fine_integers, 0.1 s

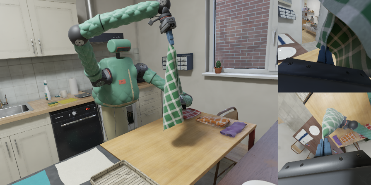R 840 -138 737, 25 1 -97, -89 40 -23, 2. L 852 -124 341, 64 -76 -4, -76 -64 0, 2. Base. Camera 1498 -898 707, -77 60 -23, 63 78 -8
83994,-13818,73657,-15999,24398,-1989,238,85242,-12449,34072,17408,-8146,16780,195,0,0,0

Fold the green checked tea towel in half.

83236,-14385,73588,-16827,23969,-2062,0,84552,-11626,34242,17569,-8587,16553,47,0,-1,2
